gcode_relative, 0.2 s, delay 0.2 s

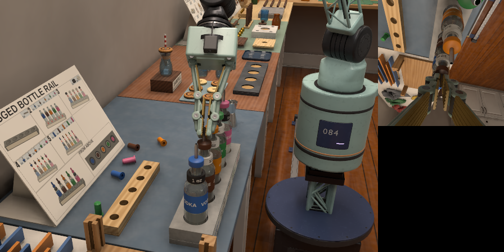R 861 -363 234, 66 7 -75, -11 99 0, 7. Base. Camera 1703 -175 665, -87 -23 -44, -26 97 0

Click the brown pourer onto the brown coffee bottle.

G91 G1 X-0.5 Y1.0 Z0.1 A0.0 B0.0 C0.0 S38.9
